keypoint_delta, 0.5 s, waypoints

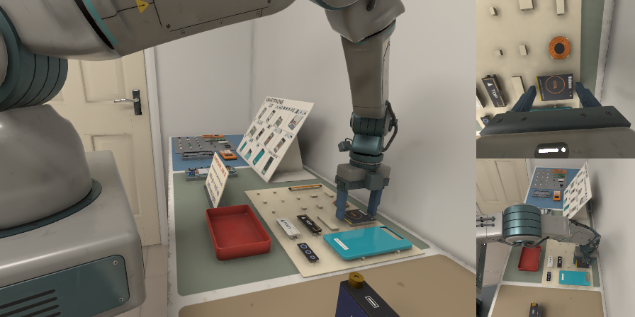R 291 298 545, 0 100 0, 97 0 25, 80. Base. Camera 323, 0 29 96, 100 -1 0

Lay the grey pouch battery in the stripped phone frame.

R500500500511500503488500497 B500500500
